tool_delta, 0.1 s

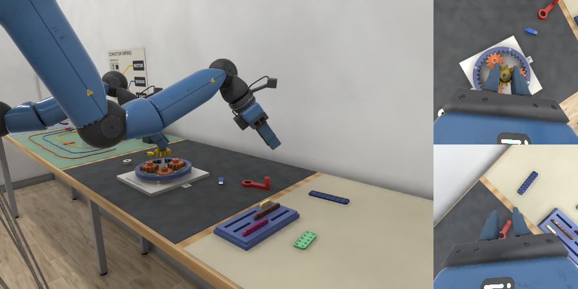R 140 222 829, 57 82 8, 13 0 -99, 31. L -174 248 952, 56 83 5, 9 0 -100, 27. Base. Camera 360, -1 26 96, 100 4 0

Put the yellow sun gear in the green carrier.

R500500500 L497500504500500500473 B500500500
